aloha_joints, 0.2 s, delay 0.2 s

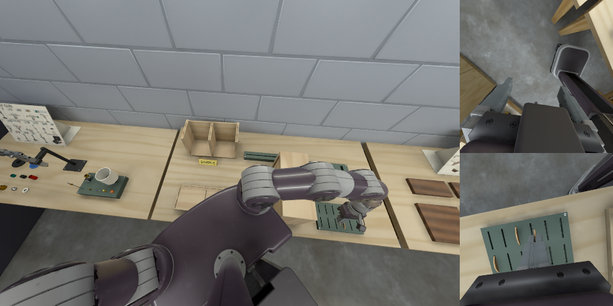R joints 123 80 16 48 -23 40 -64, -256 -571 868, -19 16 -97, 65 76 0, 2. L joints 81 7 39 115 0 19 -81, 102 462 1080, 0 0 -100, 1 -100 0, 94. Torso joints 882. Base. Head -34 60. Camera -8 -39 1741, 41 -28 -87, -57 -82 0
[1.411, 0.119, 0.687, 2.011, 0.005, 0.323, -1.410, 1.00, 2.146, 1.396, 0.273, 0.844, -0.403, 0.701, -1.117, 0.03, 0.882, 0.000, 0.000, 0.000, -0.601, 1.050]

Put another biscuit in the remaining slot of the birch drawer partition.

[1.413, 0.119, 0.686, 2.011, 0.005, 0.324, -1.411, 1.00, 1.985, 0.924, 0.481, 1.262, -0.442, 0.602, -0.892, 0.00, 0.882, 0.000, 0.000, 0.000, -0.601, 1.049]
